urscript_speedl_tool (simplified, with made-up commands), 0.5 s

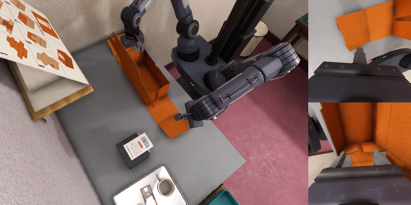R -74 756 669, 0 100 -1, -87 -1 -49, 90. L 195 774 298, -8 98 19, -19 -20 96, 0. Base. Camera 1685, 5 90 44, 100 -5 0

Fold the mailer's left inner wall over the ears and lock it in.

right: speedl(in_tool([0.001, 0.000, 0.000, 0.00, 0.00, 0.00]), a=5)
right: rq_move(46)
left: speedl(in_tool([0.031, -0.141, 0.062, -0.09, 0.08, -0.63]), a=5)
left: rq_move(255)
set_base([0.000, 0.000, 0.000])
